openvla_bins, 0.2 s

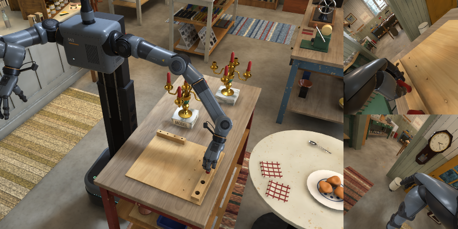R -648 -29 1272, 0 77 63, -36 59 -72, 96, tips 17 -13 122, 29 106 123, 6 107 125, -18 107 121. L 177 246 1483, -1 77 64, 46 -57 68, 12, tips 17 -33 123, 25 -62 124, 6 -60 124, -13 -40 64. Base. Camera 1205, 0 -78 -63

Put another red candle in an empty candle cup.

128 128 128 128 128 128 255 128 128 128 128 128 128 128 128 128 128 128 128 128 116 119 128 128 128 0 128 128 128 128 128 128 128 128 128 128 128 126 128 128 128
